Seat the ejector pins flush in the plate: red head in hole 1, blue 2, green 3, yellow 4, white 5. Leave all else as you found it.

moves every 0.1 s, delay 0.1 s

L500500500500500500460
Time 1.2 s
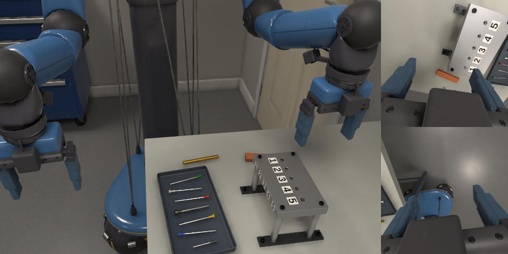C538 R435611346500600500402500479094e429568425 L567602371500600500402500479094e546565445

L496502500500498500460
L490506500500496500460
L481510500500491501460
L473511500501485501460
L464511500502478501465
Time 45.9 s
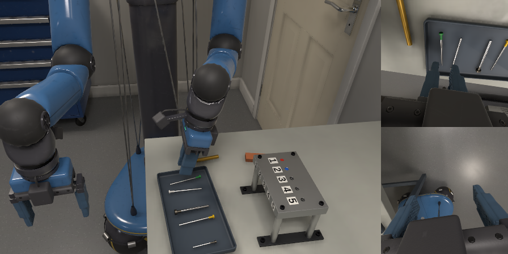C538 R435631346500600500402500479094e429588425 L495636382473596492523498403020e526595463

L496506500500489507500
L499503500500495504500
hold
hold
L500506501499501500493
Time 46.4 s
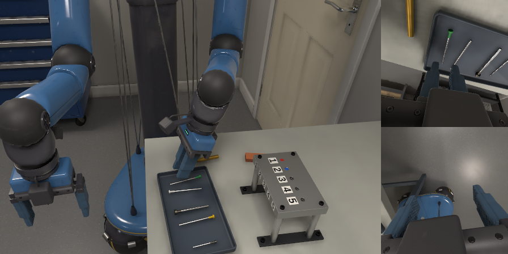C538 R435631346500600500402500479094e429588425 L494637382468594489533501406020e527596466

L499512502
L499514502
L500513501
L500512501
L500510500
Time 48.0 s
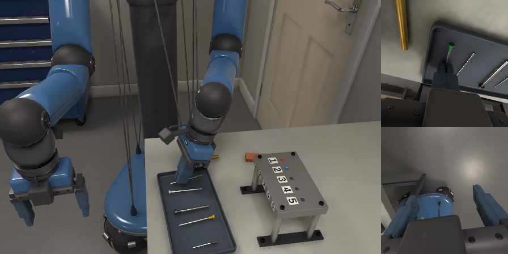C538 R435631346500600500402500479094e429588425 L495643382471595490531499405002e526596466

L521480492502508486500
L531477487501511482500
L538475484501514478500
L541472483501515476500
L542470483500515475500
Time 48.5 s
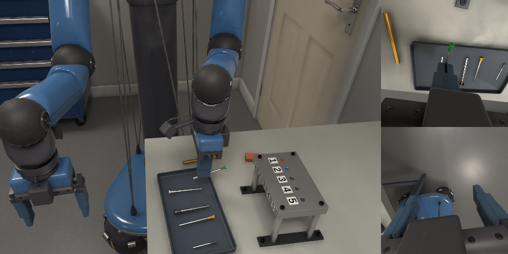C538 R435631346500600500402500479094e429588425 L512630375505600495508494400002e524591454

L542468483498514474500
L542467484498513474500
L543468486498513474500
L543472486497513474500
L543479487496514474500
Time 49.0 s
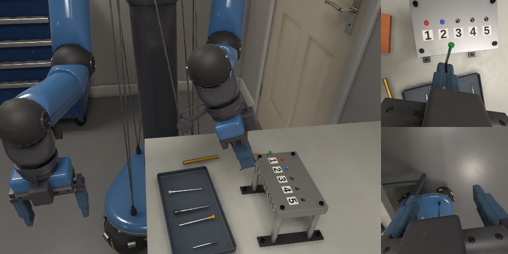C538 R435631346500600500402500479094e429588425 L536614366547587484479494402002e523589449

L542486488496514475500
L536494491496512477500
L527501493496510481500
L516505496497507486500
L506505499497505490500
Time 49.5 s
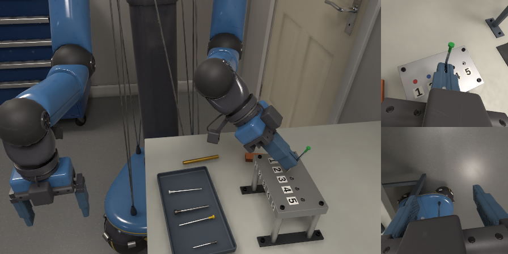C538 R435631346500600500402500479094e429588425 L553611362571562468459500409002e525593457

L501503500
hold
L500500500500500500500
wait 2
L502502500
L503505499
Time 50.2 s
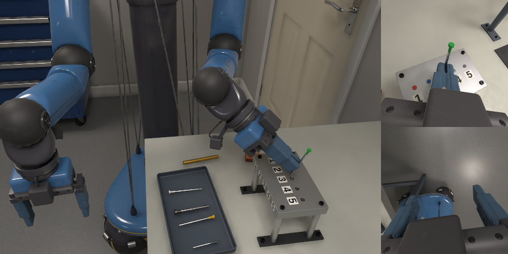C538 R435631346500600500402500479094e429588425 L553612361573559465457500410002e525594459

L502506499
L500505500
L499503501
L499502501
hold
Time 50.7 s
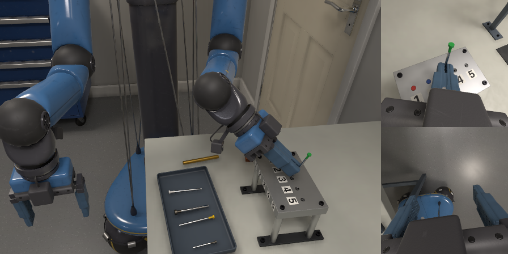C538 R435631346500600500402500479094e429588425 L554615361573559465457500410002e525594459

L500501500
L501501500
L502501499
L502501499499500498500
L501501500499500497500
L499500500497500493500
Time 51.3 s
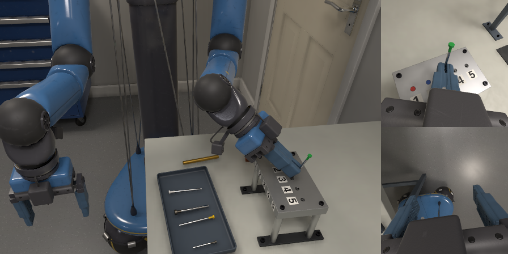C538 R435631346500600500402500479094e429588425 L554615361574557464457500410002e525594460

L498500501495500489500
L498501501494500489500
L498501501495500491500
L498501501497500493500
L498502501498500496500
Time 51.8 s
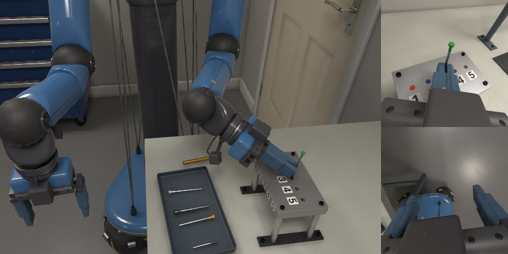C538 R435631346500600500402500479094e429588425 L553615362583539460457500410002e524595462

hold
hold
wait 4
L499499501
hold
hold
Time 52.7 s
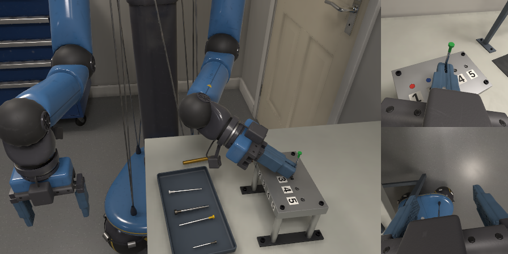C538 R435631346500600500402500479094e429588425 L553616362584537460457500410002e524595463

L499499501500500500510
L499499501500500500506
L499500501
L499501501
L499502500501500500508
L500501500
hold
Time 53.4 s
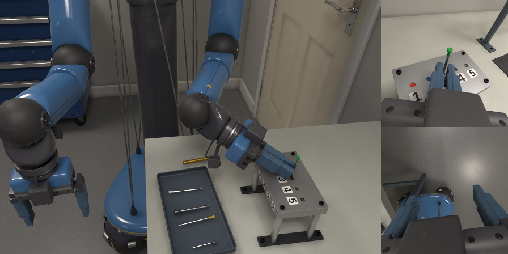C538 R435631346500600500402500479094e429588425 L552616362584537460457501410007e523595463

hold
hold
hold
hold
hold
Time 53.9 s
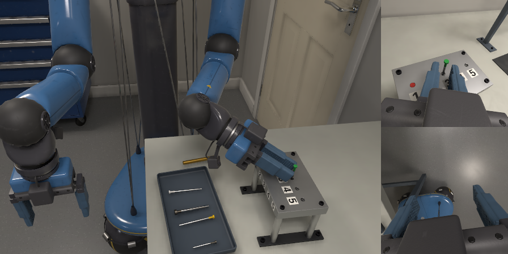C538 R435631346500600500402500479094e429588425 L552616362584537460457501410020e523595463

hold
L500500500
L501500500
hold
L500500500
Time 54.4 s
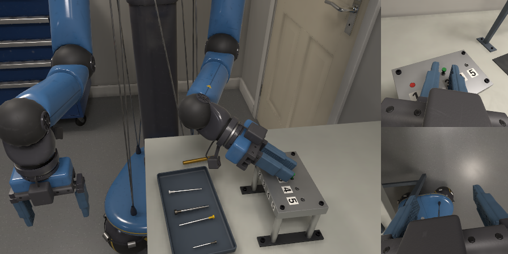C538 R435631346500600500402500479094e429588425 L553617362584537460457501410020e524595463

hold
hold
L496495501501499504500
L492491500503497508500
L484491498505494513500
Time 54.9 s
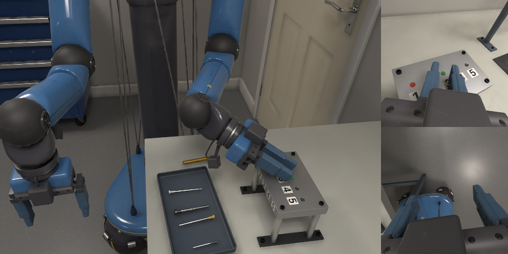C538 R435631346500600500402500479094e429588425 L551615362583541462458500409020e523594461

L476494496507491518500
L470500494507489523500
L467507493507487526500
L467512493506486527500
L467515494505487528500
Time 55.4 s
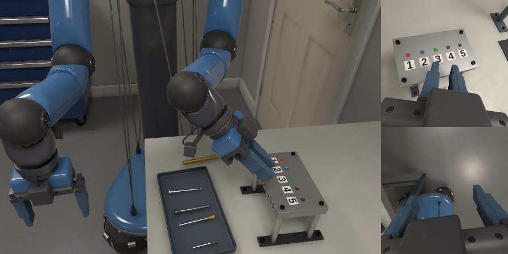C538 R435632346500600500402500479094e429588425 L536615359565574483477498403020e518585443

L466518496504488529500
L466520496503488529500
L465522495501487529500
L464522495500487529500
L465521494499487528500
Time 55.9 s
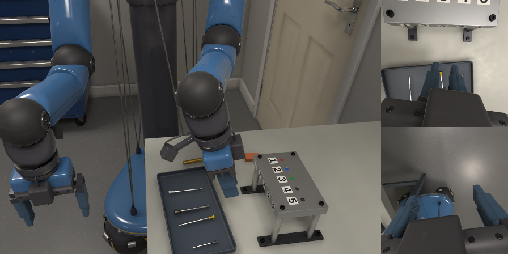C538 R435631346500600500402500479094e429588425 L517626356520598498502498400020e521579435

L466520493498486527500
L471519494497487526500
L478517495496489524500
L487513497496492518500
L495508498497495512500
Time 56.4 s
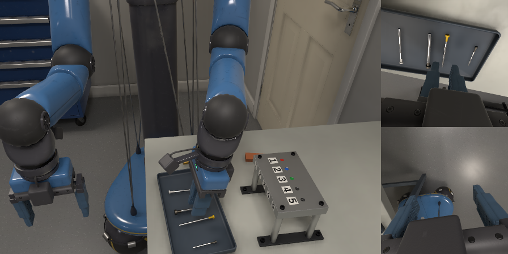C538 R435632346500600500402500479094e429588425 L502636353474596493525500403020e526581437

hold
L500501500499499502500
hold
hold
L499507501500501500494
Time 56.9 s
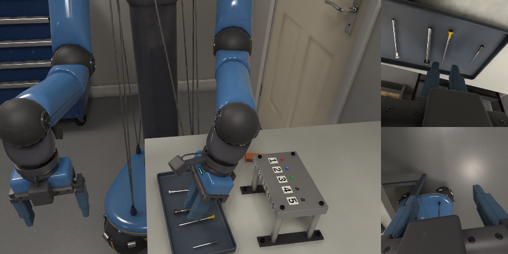C538 R435632346500600500402500479094e429588425 L501637352467594490528500404020e527582438

L499513501
L499514501
L499513501
L500512501
L500509501
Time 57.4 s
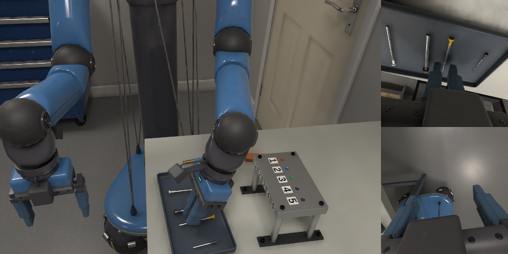C538 R435631346500600500402500479094e429588425 L500644353467594491527500404014e527582438

L500505500
L500502500
hold
L500501500500500500486
hold
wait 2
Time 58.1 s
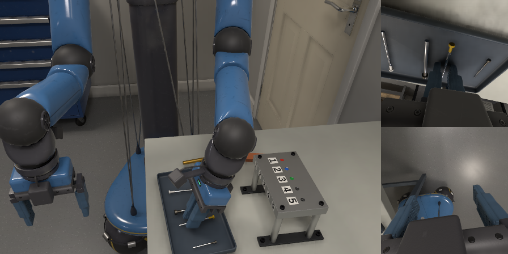C538 R435631346500600500402500479094e429588425 L500646353467594491527500404014e527582437

hold
hold
hold
hold
L502495500500502497500
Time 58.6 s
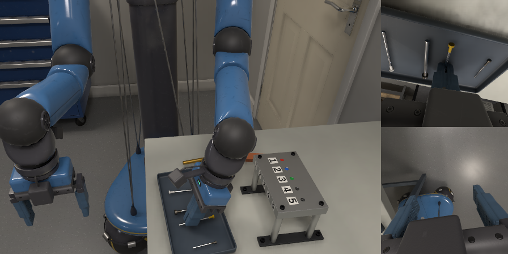C538 R435631346500600500402500479094e429588425 L500646353467594491527500404002e527582437

L505489500501505494500
L511483499501510490500
L518479498500515487500
L523477499499519485500
L527477499499522483500
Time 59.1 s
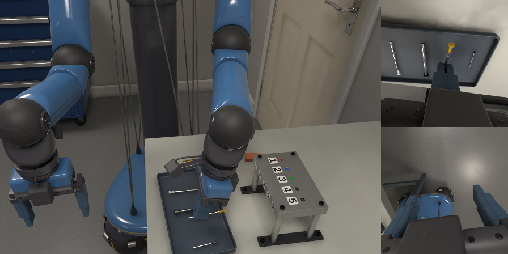C538 R435632346500600500402500479094e429588425 L508637352485599496504496400002e525579434

L529476498498523482500
L530476498496523483500
L529476499495522483500
L529476499493522483500
L528475499492523483500
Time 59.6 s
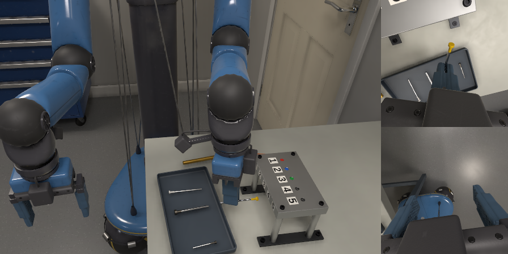C538 R435632346500600500402500479094e429588424 L524623351514598487460493408002e525581437

L529476500491522483500
L529478501490522484500
L528481502489522485500
L528485502487522485500
L528489503486522486500
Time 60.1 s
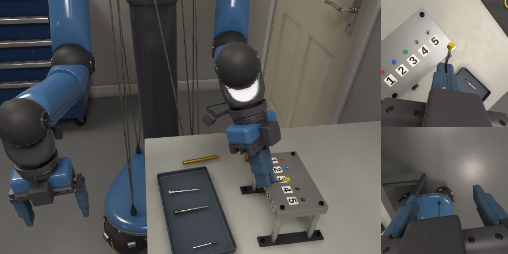C538 R435632346500600500402500479094e429588424 L540612352530586458424495435002e528590451

L528493504486522488500
L526497504485521489500
L522501504485519491500
L517503504486517493500
L510504503489512494500
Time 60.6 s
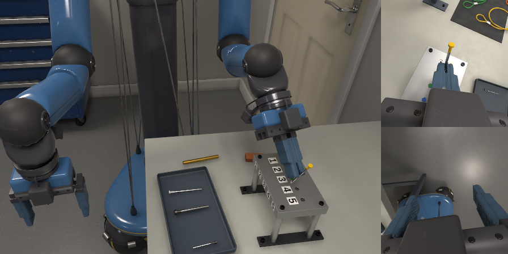C538 R435631346500600500402500479094e429588424 L553611354523565427405499469002e533598472

L504504503492507496500
hold
hold
L500500500500500500500
hold
L500501500
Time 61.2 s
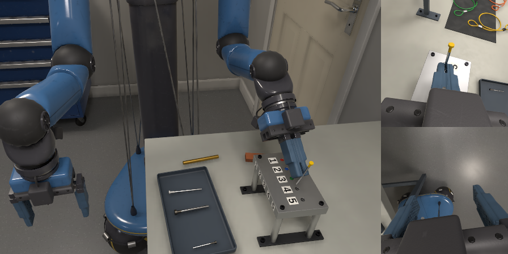C538 R435632346500600500402500479094e429588425 L554612354520558421403500475002e533599477

L501503499
L501505497
L500505498
L500505500
L500503501
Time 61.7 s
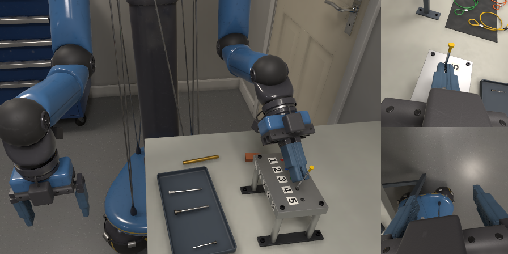C538 R435632346500600500402500479094e429588425 L554615354520558421403500475002e533599477

L500502501
hold
L500501501
L500501500
L500501499
L500501498499500500500
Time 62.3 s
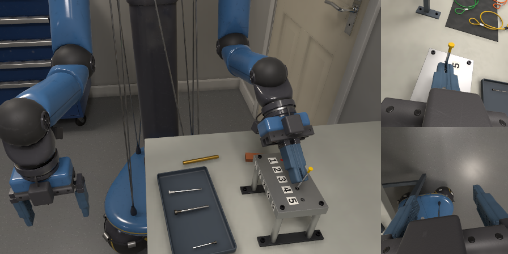C538 R435631346500600500402500479094e429588425 L554615354520558421403500475002e533599477

L501501498497500499500
L500501500492500498500
L500501502488500497500
L499501503488500497500
L499501503490500498500
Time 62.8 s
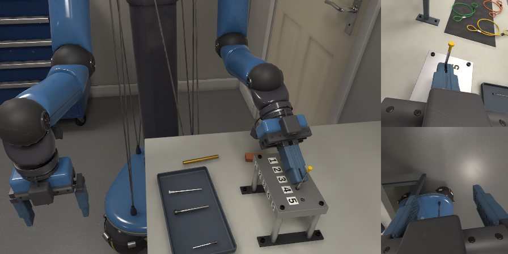C538 R435631346500600500402500479094e429588425 L554615354522546414403500475002e532600484

L499502503494500498500
L499502503497500499500
L499502502499500500500
hold
hold
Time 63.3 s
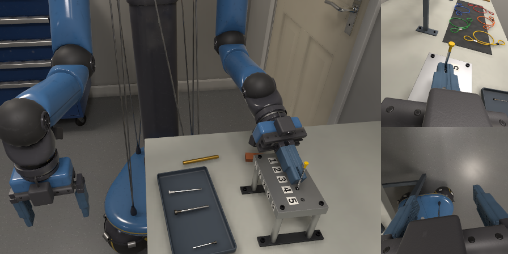C538 R435631346500600500402500479094e429588424 L554615355523536410403500475002e532600487

L500501501498500500500
L500500501496500499500
L500500501
hold
L500501500
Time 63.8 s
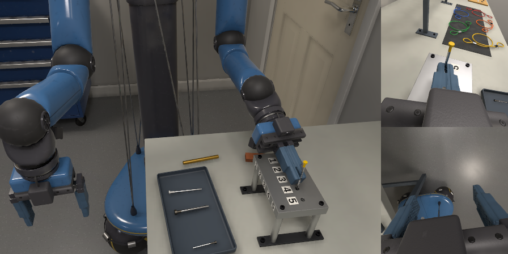C538 R435631346500600500402500479094e429588425 L554616355524533408403500475002e532600488

hold
hold
L500500500
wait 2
L500500500499500500510
L500500500499500500506
L500500500500500500500
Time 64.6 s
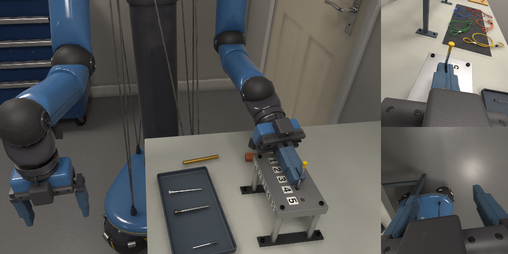C538 R435631346500600500402500479094e429588425 L554616355524532408403500475002e532600488

L500501500
L500501500500500500508
hold
L500500501
hold
